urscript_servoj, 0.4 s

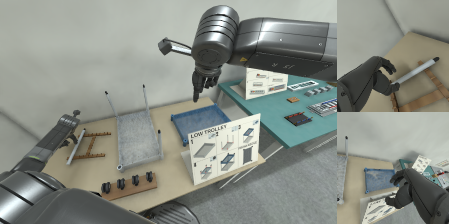R joints 114 12 -88 101 -103 92 -92, 432 48 468, 0 0 -100, 100 0 0, 44, tips 15 17 124, 24 77 125, 6 76 125, -10 40 66, -21 39 60. L joints -11 53 16 77 18 -87 98, 238 710 75, 0 0 -100, 42 -91 0, 32, tips 16 -23 124, 23 -70 125, 7 -71 125, -10 -40 66, -21 -39 60. Torso joints 350. Base. Head 19 45. Camera 72 30 725, 66 23 -71, 33 -94 0
servoj([1.9977, 0.2106, -1.5375, 1.7627, -1.7892, 1.5983, -1.5975]) # right
rq_move(138) # right
set_thumb([0.015, 0.017, 0.124]) # right
set_index([0.024, 0.077, 0.125]) # right
set_middle([0.006, 0.076, 0.125]) # right
set_ring([-0.010, 0.040, 0.066]) # right
set_little([-0.021, 0.039, 0.060]) # right
servoj([-0.1932, 0.9247, 0.2764, 1.3373, 0.3061, -1.5244, 1.7085]) # left
rq_move(169) # left
set_thumb([0.016, -0.023, 0.124]) # left
set_index([0.023, -0.070, 0.125]) # left
set_middle([0.007, -0.071, 0.125]) # left
set_ring([-0.010, -0.040, 0.066]) # left
set_little([-0.021, -0.039, 0.060]) # left
set_torso([0.350])
set_base([0.000, 0.000, 0.0000])
set_head([0.3342, 0.7811])

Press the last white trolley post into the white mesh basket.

servoj([1.9978, 0.2098, -1.5375, 1.7619, -1.7891, 1.5985, -1.5976]) # right
set_index([0.024, 0.076, 0.125]) # right
set_ring([-0.010, 0.041, 0.066]) # right
set_little([-0.021, 0.039, 0.059]) # right
servoj([-0.1461, 0.8808, 0.2199, 1.2358, 0.2559, -1.4405, 1.7241]) # left
rq_move(193) # left
set_thumb([0.015, -0.027, 0.124]) # left
set_index([0.023, -0.066, 0.125]) # left
set_middle([0.007, -0.066, 0.125]) # left
set_base([0.000, 0.000, -0.0003])
